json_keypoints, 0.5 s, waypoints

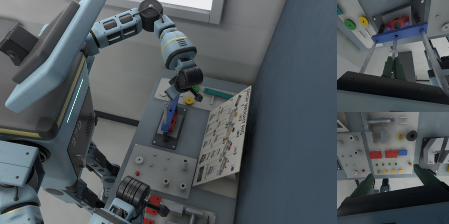R 320 -260 254, 0 0 -100, 0 -100 0, 110. L 378 254 251, -35 30 -89, -65 -76 0, 7. Base. Camera 432 -503 1182, -5 58 -81, 100 9 1
{"right": {"points": [320.4, -259.7, 374.4, 320.5, -194.7, 254.4, 320.3, -324.7, 254.4]}, "left": {"points": [420.9, 217.8, 356.8, 369.6, 243.6, 250.5, 387.2, 264.3, 250.6]}, "base": [0.0, 0.0, 0.000]}

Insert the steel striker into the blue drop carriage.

{"right": {"points": [320.2, -259.9, 374.0, 320.2, -194.8, 254.1, 320.0, -324.8, 254.0]}, "left": {"points": [420.7, 217.0, 344.6, 371.7, 245.6, 238.4, 384.6, 260.9, 238.4]}}
